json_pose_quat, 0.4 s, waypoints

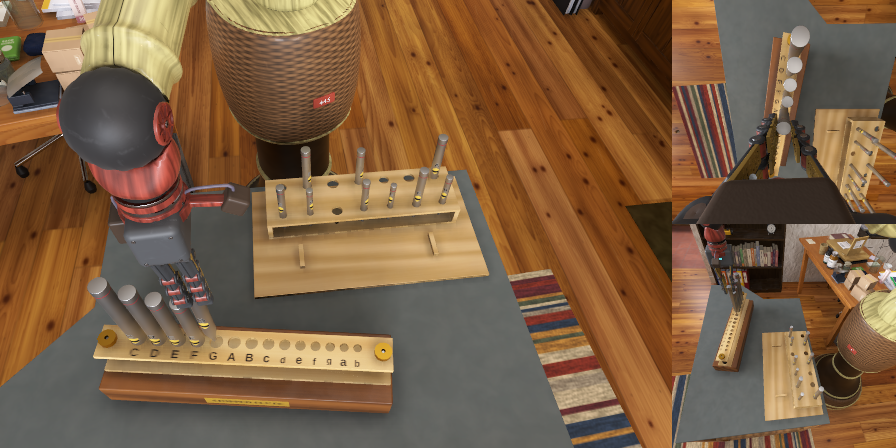R 670 -472 313, 0 0 -100, -93 37 0, 19. Camera 1012 -478 860, -49 32 -81, 52 85 2
{"arm": {"position": [0.670, -0.472, 0.313], "rotation": [0.001, -0.560, 0.828, -0.001], "gripper": 0.019}}

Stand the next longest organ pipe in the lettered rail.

{"arm": {"position": [0.669, -0.470, 0.296], "rotation": [0.000, -0.560, 0.828, 0.000], "gripper": 0.000}}
